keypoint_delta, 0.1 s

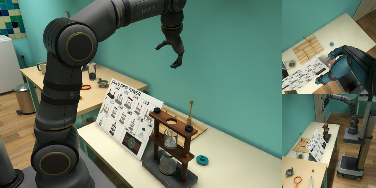R 90 198 718, -42 65 63, 70 68 -24, 70, tips 13 -2 105, 18 81 106, 4 80 105. Base. Camera 708, -1 44 90, 100 1 0

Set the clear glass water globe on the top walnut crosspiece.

R495501526483501478486491507t499500500i500499500m500500500 B500500500
